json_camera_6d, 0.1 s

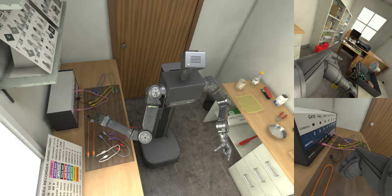R -400 176 1329, -56 55 63, -7 -78 62, 0, tips 12 32 104, 15 40 105, 5 37 57, -8 35 51, -18 34 46. L 512 385 1148, -60 77 -23, -80 -55 24, 61, tips 13 11 103, 13 -88 104, 5 -37 62, -8 -34 56, -18 -32 50. Base. Camera 1282, 8 -65 -76
{"right": {"position": [-0.400, 0.176, 1.329], "rotation": [-0.829, -0.304, -0.470, -0.067, -0.779, 0.623], "gripper": 0.000, "thumb": [0.012, 0.032, 0.104], "index": [0.015, 0.040, 0.105], "middle": [0.005, 0.037, 0.057], "ring": [-0.008, 0.035, 0.051], "little": [-0.018, 0.034, 0.046]}, "left": {"position": [0.512, 0.385, 1.148], "rotation": [-0.058, -0.325, -0.944, -0.797, -0.554, 0.240], "gripper": 0.061, "thumb": [0.013, 0.011, 0.103], "index": [0.013, -0.088, 0.104], "middle": [0.005, -0.037, 0.062], "ring": [-0.008, -0.034, 0.056], "little": [-0.018, -0.032, 0.050]}, "base": [0.000, 0.000, 0.000]}

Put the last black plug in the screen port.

{"right": {"position": [-0.401, 0.175, 1.331], "rotation": [-0.826, -0.321, -0.463, -0.050, -0.776, 0.628], "gripper": 0.000, "thumb": [0.012, 0.037, 0.102], "index": [0.016, 0.039, 0.104], "middle": [0.005, 0.037, 0.058], "ring": [-0.008, 0.035, 0.051], "little": [-0.017, 0.034, 0.047]}, "left": {"position": [0.512, 0.385, 1.148], "rotation": [-0.058, -0.326, -0.944, -0.797, -0.554, 0.240], "gripper": 0.060, "thumb": [0.013, 0.010, 0.103], "index": [0.013, -0.089, 0.104], "middle": [0.005, -0.037, 0.062], "ring": [-0.009, -0.034, 0.055], "little": [-0.018, -0.032, 0.050]}, "base": [0.000, 0.000, 0.000]}
